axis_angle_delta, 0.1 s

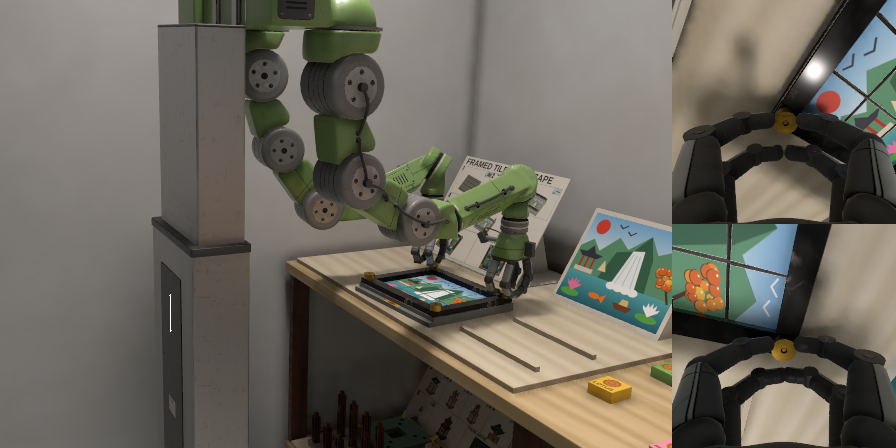R 550 -134 45, 0 1 -100, 95 31 0, 18, tips 19 -17 131, 18 18 130, -18 6 130, -18 -5 129. L 523 139 49, 1 0 -100, -82 -58 0, 20, tips 19 19 131, 18 -17 130, -18 -8 127, -18 9 127. Base. Camera -560 -1414 581, 45 86 -22, 89 -46 3

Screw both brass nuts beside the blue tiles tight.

right position: 0.1 -0.2 0.0; rotation: -0.46 -0.59 0.66 0.2; gripper: 0.3; thumb: 0.0 0.9 -0.6; index: -0.3 -1.4 -0.8; middle: 0.0 -1.1 -0.7; ring: 0.0 1.0 -0.7
left position: 0.1 0.3 -0.4; rotation: 0.02 0.04 -1.00 12.5; gripper: 0.4; thumb: 0.0 -0.8 -0.4; index: 0.0 1.2 -0.5; middle: 0.0 0.2 -0.1; ring: 0.0 -0.2 -0.2
base: 0.0 0.0 0.0
